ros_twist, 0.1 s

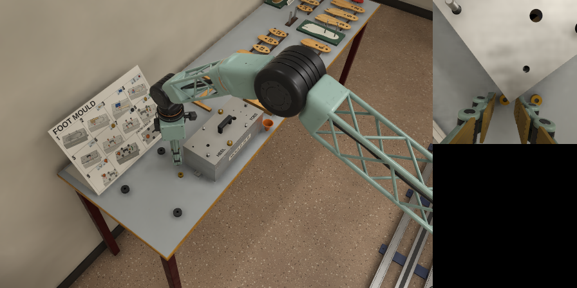R 1041 -42 53, 0 0 -100, -71 71 0, 35. Base. Camera 428 548 1187, 36 -50 -79, -81 -59 1

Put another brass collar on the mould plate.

twist: {linear: {x: 0.000, y: 0.000, z: -0.042}, angular: {x: 0.00, y: 0.00, z: 0.00}}
gripper: {position: 0.035}
cmd_vel: {linear: {x: 0.000, y: 0.000}, angular: {z: 0.00}}
